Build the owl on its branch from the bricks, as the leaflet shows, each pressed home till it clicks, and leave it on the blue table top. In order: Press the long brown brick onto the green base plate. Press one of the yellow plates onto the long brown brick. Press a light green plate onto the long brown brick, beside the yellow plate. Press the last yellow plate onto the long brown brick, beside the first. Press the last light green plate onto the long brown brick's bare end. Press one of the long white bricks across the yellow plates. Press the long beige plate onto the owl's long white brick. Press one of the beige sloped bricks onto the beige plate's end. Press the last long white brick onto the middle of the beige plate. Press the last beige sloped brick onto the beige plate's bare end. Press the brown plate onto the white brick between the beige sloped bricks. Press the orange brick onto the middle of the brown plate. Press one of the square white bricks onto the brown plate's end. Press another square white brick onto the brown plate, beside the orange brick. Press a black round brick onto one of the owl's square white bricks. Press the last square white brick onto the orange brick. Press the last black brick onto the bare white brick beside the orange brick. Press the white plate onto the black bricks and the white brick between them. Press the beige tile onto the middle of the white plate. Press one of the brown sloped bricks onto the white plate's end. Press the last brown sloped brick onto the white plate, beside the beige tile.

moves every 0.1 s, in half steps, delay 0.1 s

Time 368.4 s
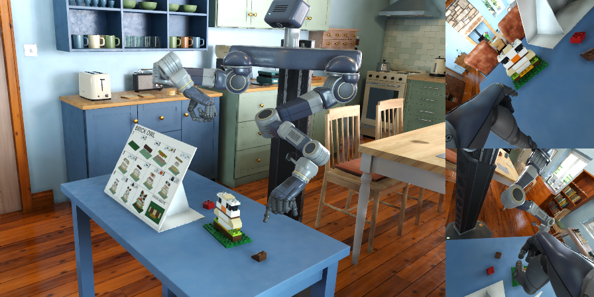C516 R485581604500600500600500497000t517538606i519557608m506543574r490540566l478539560e442545674 L552645554500600499589500546072t515512623i515394624m506456574r490460566l479461560e548585632

E591498
E606497
E603497
E579498
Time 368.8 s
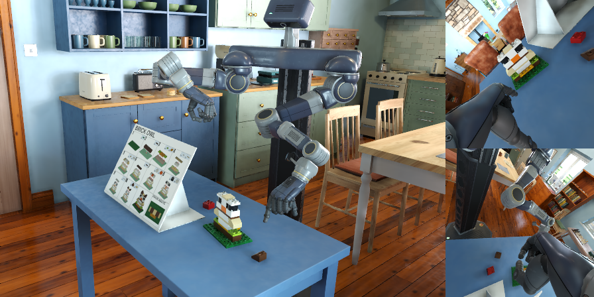C516 R485581604500600500600500496000t517538606i519557608m506543574r490540566l478539560e442545674 L552645554500600499589500546072t515512623i515394624m506456574r490460566l479461560e548585632

E546499
hold
hold
hold
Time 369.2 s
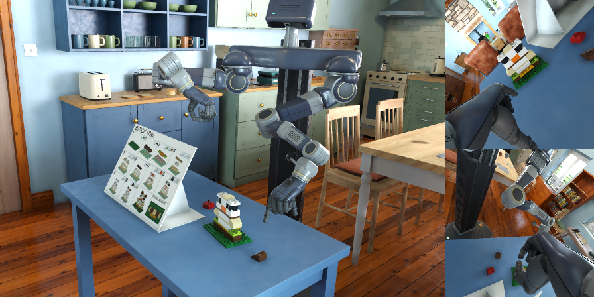C516 R485581604500600500600500497000t517538606i519557608m506543574r490540566l478539560e442545674 L552645554500600499589500546072t515512623i515394624m506456574r490460566l479461560e548585632

hold
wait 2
L497494488500498500500t500488502i500506502
L490490471500494500500t500484501i500511502
L482492455500492500500t500485497i500512501
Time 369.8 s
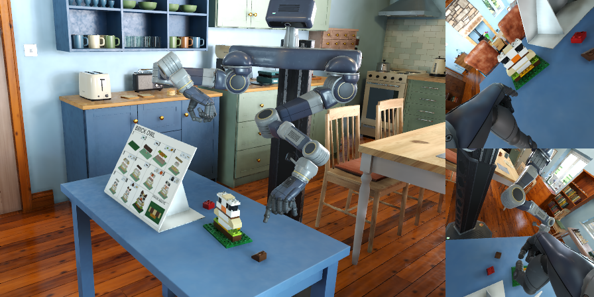C516 R485581604500600500600500497000t517538606i519557608m506543574r490540566l478539560e442545674 L552645553501600499589500546068t515509624i515396624m506456574r490460566l479461560e548584632

L474496443501490502500t500489492i500511497e498486461
L470500434499488503500t501488484i500510491e500484455
L468504431498488501500t501491486i501512482e504486454
L468504431498488501500t500496492i501510486e508488452
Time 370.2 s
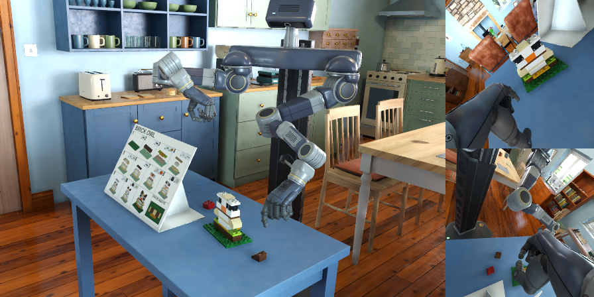C516 R485581604500600500600500496000t517538606i519557608m506543574r490540566l478539560e442545674 L546645541500600500585500553039t516489616i515414622m506456574r490460566l479461560e548582623

L469506433498488501500t500496497i501503493e511490450
L468508431498488501500t499500500i500499500e515492448
L469508433498488501500t500494498i501505498m500500499r500500499l500500499e518494446
L475508441498488501500t500498499i500502499m500500501r499500500l499500500e518494451
